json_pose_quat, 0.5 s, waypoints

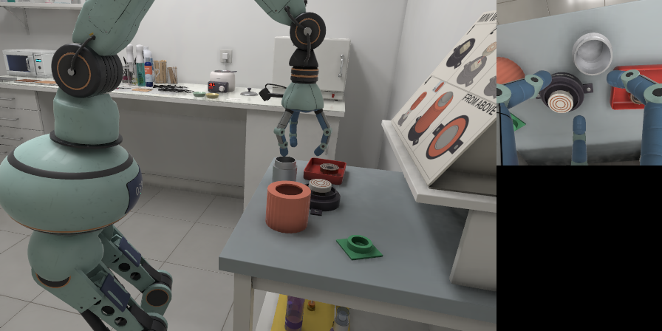R 460 -126 110, 1 -1 -100, 85 52 0, 73, tips 0 -44 146, 38 22 146, -38 22 147. Base. Camera 252 -881 356, 11 93 -36, 99 -11 3
{"arm": {"position": [0.460, -0.126, 0.110], "rotation": [0.006, 0.490, 0.872, -0.003], "gripper": 0.073, "thumb": [0.000, -0.044, 0.146], "index": [0.038, 0.022, 0.146], "middle": [-0.038, 0.022, 0.147]}, "base": [0.000, 0.000, 0.000]}

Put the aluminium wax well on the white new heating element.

{"arm": {"position": [0.439, -0.093, 0.108], "rotation": [0.000, 0.369, 0.930, -0.001], "gripper": 0.075, "thumb": [0.000, -0.045, 0.146], "index": [0.039, 0.023, 0.146], "middle": [-0.039, 0.023, 0.147]}}
